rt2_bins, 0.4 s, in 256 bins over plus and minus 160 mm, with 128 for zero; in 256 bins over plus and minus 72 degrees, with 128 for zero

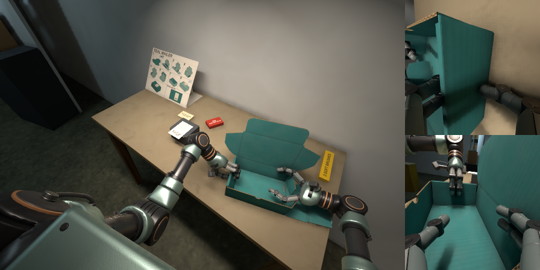R 568 -84 74, 15 97 -19, 98 -12 19, 75, tips 0 -46 146, 12 45 147, -12 48 147. L 533 88 29, 6 -67 -74, -7 73 -67, 23, tips 0 18 126, 12 -22 132, -12 -22 133. Base. Camera 122 33 693, 63 31 -71, 43 -90 0

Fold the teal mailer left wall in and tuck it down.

0 131 139 128 128 128 119 102 128 128 128 128 128 128 128 128 128 142 141 127 129 128 120 239 128 129 129 128 128 127 128 128 128 128 128 128
